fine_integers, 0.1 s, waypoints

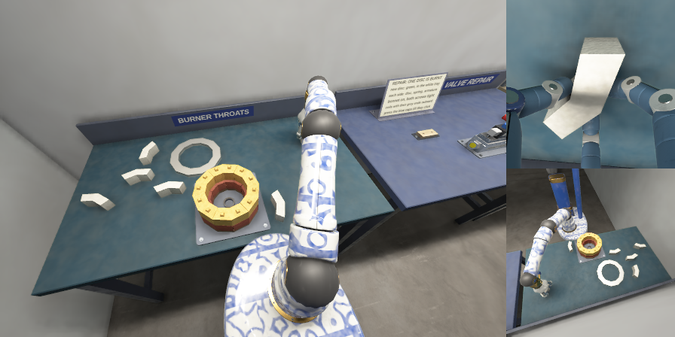R 650 -262 36, 7 -3 -100, 42 91 0, 34, tips 0 -27 146, 21 12 146, -20 12 146. Base. Camera 14 134 653, 61 -14 -78, -22 -98 0
65040,-26235,3551,6601,29978,-262,3393,0,-2723,14611,2078,1241,14621,-2011,1209,14644,0,0,0

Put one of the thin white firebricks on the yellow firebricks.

65029,-26247,3523,6554,30105,-375,1693,0,-1653,14241,1028,617,14103,-956,501,14123,0,77,0
